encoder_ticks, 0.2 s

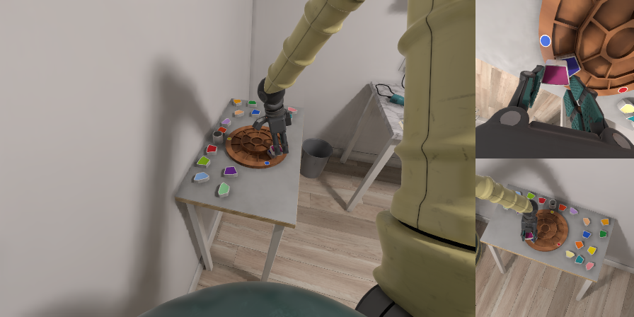R joints 143 14 0 112 -41 -42 -46, 664 -369 78, -9 -24 -97, 95 -32 -1, 48. Torso joints 536. Base. Camera 128 -25 608, 68 -22 -70, -30 -95 0
3680,2210,2050,3319,1583,1567,1522,48,536,0,0,2048

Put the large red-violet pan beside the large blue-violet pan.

3645,2230,2057,3238,1580,1530,1486,41,536,0,0,2048
